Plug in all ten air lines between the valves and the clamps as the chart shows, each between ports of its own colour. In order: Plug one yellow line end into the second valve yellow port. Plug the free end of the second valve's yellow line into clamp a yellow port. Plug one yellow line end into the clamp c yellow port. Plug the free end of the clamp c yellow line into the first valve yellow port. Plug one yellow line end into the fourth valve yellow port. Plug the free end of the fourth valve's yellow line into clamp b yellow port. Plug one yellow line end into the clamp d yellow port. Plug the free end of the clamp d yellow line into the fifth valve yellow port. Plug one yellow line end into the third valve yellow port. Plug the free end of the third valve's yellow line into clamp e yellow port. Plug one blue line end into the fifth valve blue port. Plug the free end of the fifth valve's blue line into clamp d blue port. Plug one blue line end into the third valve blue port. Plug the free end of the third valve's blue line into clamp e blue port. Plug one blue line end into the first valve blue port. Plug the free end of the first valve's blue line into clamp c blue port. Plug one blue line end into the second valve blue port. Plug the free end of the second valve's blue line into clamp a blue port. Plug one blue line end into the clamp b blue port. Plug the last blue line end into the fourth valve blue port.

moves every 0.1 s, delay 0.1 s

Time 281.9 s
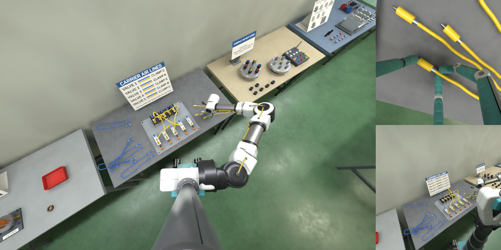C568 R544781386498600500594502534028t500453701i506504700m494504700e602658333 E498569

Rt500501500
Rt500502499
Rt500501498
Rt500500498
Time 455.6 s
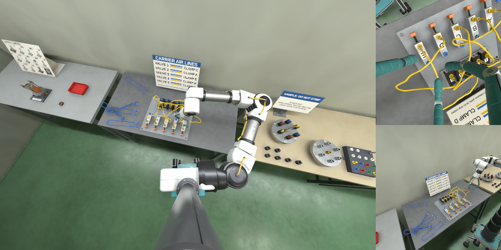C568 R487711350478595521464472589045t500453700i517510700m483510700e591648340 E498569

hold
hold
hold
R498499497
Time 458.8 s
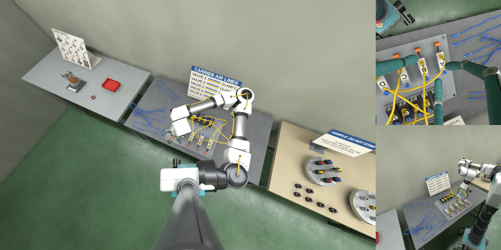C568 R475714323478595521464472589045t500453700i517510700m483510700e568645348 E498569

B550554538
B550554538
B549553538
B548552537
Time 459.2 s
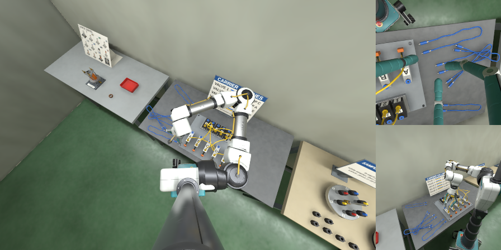C568 R475714323478595521464472589045t500453700i517510700m483510700e569645347 E498569

B546550535
B543547533
B540544531
B537540529
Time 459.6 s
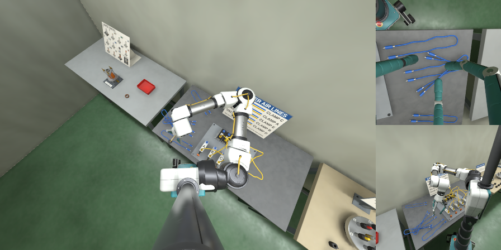C568 R477714322478595521464472589045t500453700i517510700m483510700e571646347 E498569

B534536526
B530531522
B525526518
B520521515
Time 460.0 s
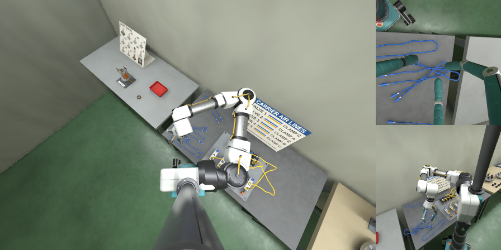C568 R478714322478595521464472589045t500453700i517510700m483510700e575646345 E498569

B514515511
B509510507
hold
hold
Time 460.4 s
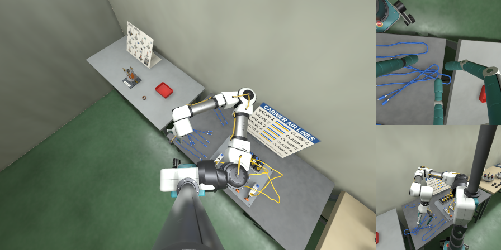C568 R478714322478595521464472589045t500453700i517510700m483510700e574646347 E498569

hold
hold
hold
hold
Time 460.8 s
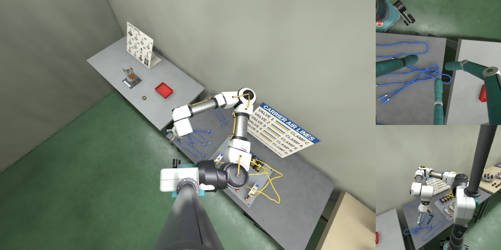C568 R477714323478595521464472589045t500453700i517510700m483510700e571646347 E498569

hold
hold
hold
hold
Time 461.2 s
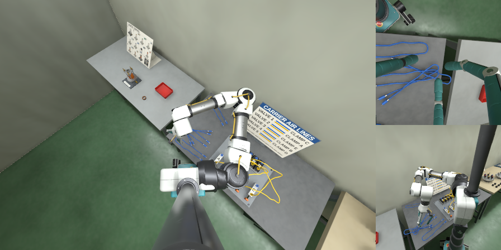C568 R476714323478595521464472589045t500453700i517510700m483510700e571646348 E498569

E499500
E484500
E456500
E426500
E410500
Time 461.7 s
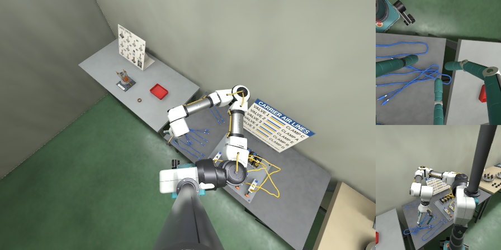C568 R465714319475595518452472583045t500453700i517510700m483510700e555646357 E490569

E415500
E442500
hold
hold
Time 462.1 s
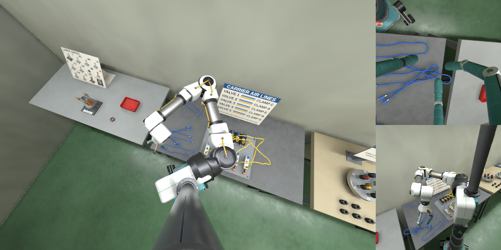C568 R445714306471595510431472566045t500453700i517510700m483510700e521646368 E474569

hold
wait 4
R500500497
R501500495498501499500
R504502492495503498500
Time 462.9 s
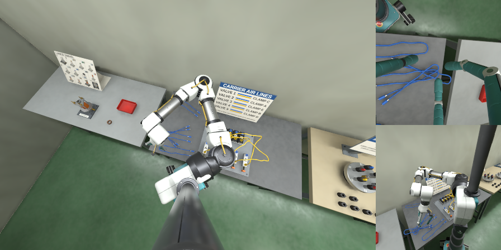C568 R444714305471595509429472565045t500453700i517510700m483510700e518646368 E472569

R507502488491506497500e511505503
R510503484487508496500e513504502
R512503479484511495500e515505503
R514502474481513494500e516511503
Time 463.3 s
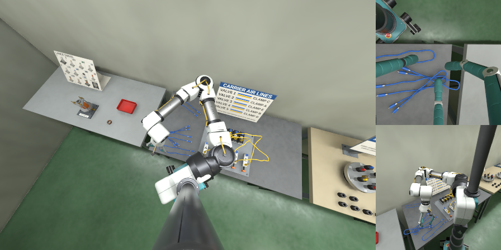C568 R447715299475597498434485574045t500453700i517510700m483510700e521647369 E472569

R515501470477516492500e519514504
R516497467473519491500e524514503
R515493464470522489500e526517503
R513487462467526487500e528517502
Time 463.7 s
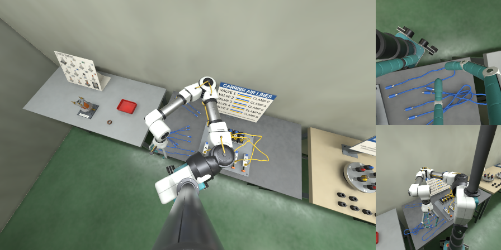C568 R453715287482595474452515586045t500453700i517510700m483510700e527651370 E472569

R510481462465529484500e530519502
R505473464462532481500e532519501
R499466468459534479500e534522499
R492460474457537476500e535521498
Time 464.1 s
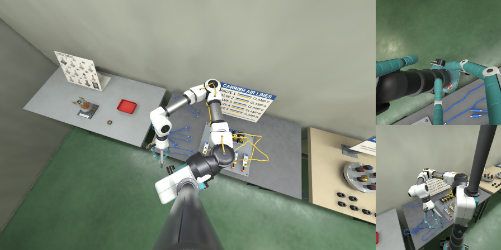C568 R456706273485579441492558581045t500453700i517510700m483510700e536657370 E472569

R483454484455540473500e539523497
R474452496453542469500e540521496
R466452512450544466500e542523493
R459456530448545463500e543523491
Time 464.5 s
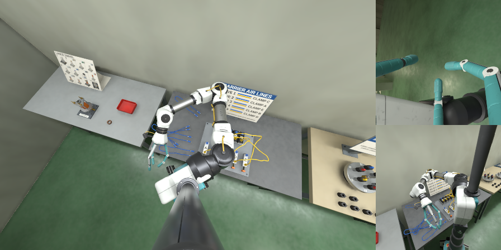C568 R448688269471546416548583530045t500453700i517510700m483510700e547663369 E472569

R454463549446546461500e545523489
R452474567444546459500e545519488
R453487582443546460500e544517486
R457501591444545462500e541516485
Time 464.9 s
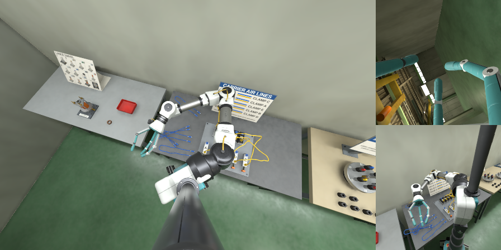C568 R432676286444516419575551458045t500453700i517510700m483510700e557668367 E472569

R463514593447543465500e536512486
R470526591450541467500e529508488
R478540585454539468500e525504490
R489554578458537467500
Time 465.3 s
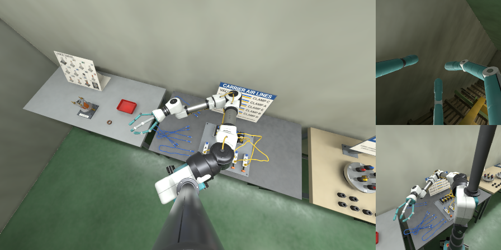C568 R416682324411506455542472414045t500453700i517510700m483510700e570671362 E472569

R501566570461536465500
R512570561465534463500e518500492
R521566549471532463500e515493495
R528557535478527463500e511488498
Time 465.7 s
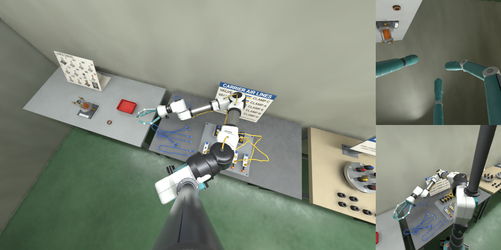C568 R418707350406532485487429430045t500453700i517510700m483510700e575671359 E472569

R534546524483523465500e509486499
R540538515486519465500e506482501
R547534505487516465500e505482501
R553530497489513465500e505483501
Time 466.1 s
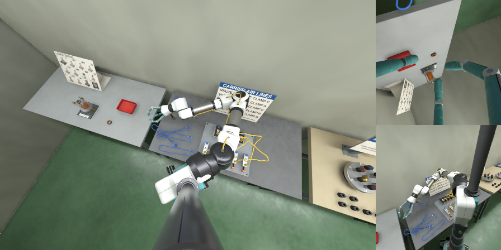C568 R430723357421562496448431450045t500453700i517510700m483510700e577668359 E472569

R558526491489511466500e505484500
R563520489490511467500e505484499
R567514493489515467500e509484498
R572507502489522468500e514485495
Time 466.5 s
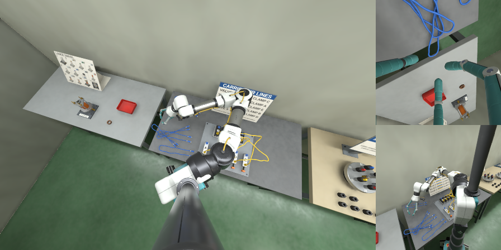C568 R456734355454589496415455471045t500453700i517510700m483510700e580662359 E472569

R574501514489530471500
R570496522491536475500
R563492527493538479500
R554491527496537483500
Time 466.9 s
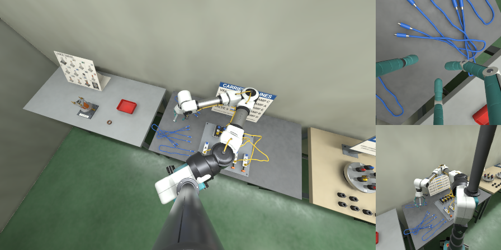C568 R479735360479598496402479506045t500453700i517510700m483510700e584658357 E472569

R547490524497534486500
R542490520498531489500
R537490516499528491500
R532491513500525492500
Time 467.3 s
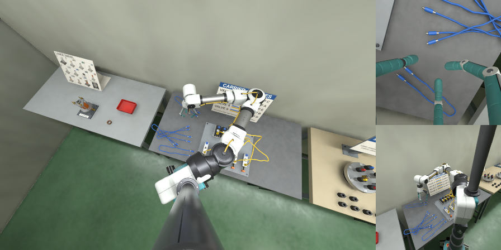C568 R498732370494600498413496549045t500453700i517510700m483510700e592655352 E472569

R527492510500521493500
R522494507500517494500
R517495505500512495500
R511496502500509497500
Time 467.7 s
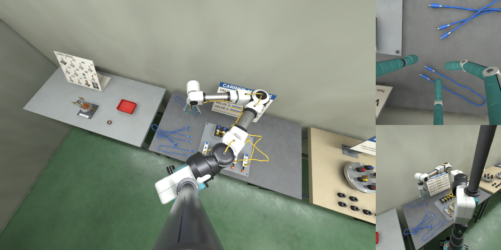C568 R507730373501600498426502567045t500453700i517510700m483510700e595654350 E472569

R506497501
hold
R500498499
hold
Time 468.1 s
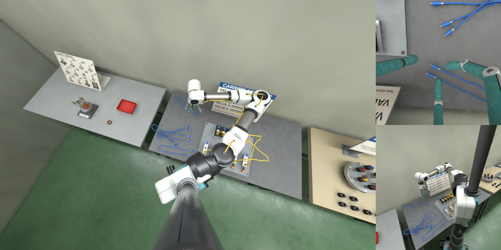C568 R509730374502600498429503570045t500453700i517510700m483510700e595654350 E472569

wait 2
R501506504
R503515511
R506526519
R508533525
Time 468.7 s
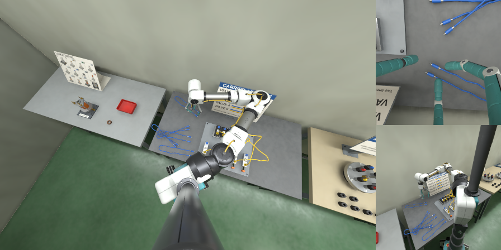C568 R510733376502600498429503570045t500453700i517510700m483510700e595655350 E472569

R510538529
R510541531
R510543529
R508544525
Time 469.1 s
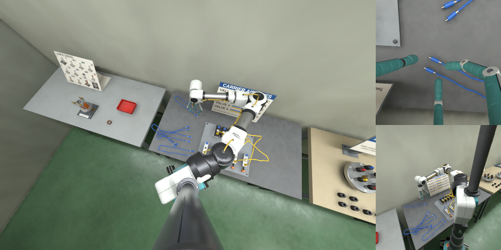C568 R513746386502600497429504570045t500453700i517510700m483510700e594659350 E472569

R506543519501500499500e491512505
R504543513e491511505
R503542507
R502540503
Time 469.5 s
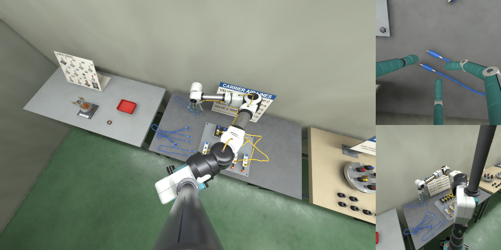C568 R515762393503600497429505570045t500453700i517510700m483510700e590663352 E472569

R501536500
R500531499
R499519498
R499508499
